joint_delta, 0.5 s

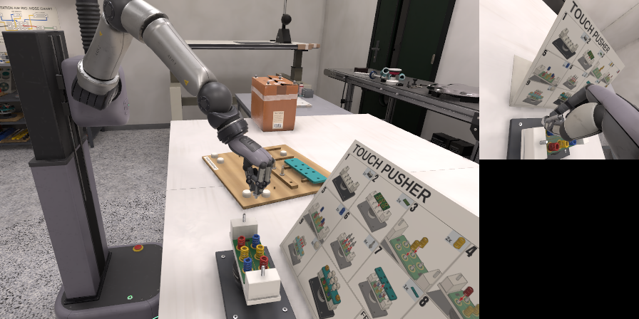R joints 152 30 -38 90 0 -13 -5, 453 -544 910, 0 0 -100, 74 -68 0, 0, tips 12 29 105, 13 46 106, 5 37 58, -8 34 52. Torso joints 683. Base. Camera 303 -1099 1220, 18 90 -39, 98 -19 2

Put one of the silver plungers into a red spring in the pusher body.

R534640465421459491419500t500504499i500495499m500500500r500500500 B500500500
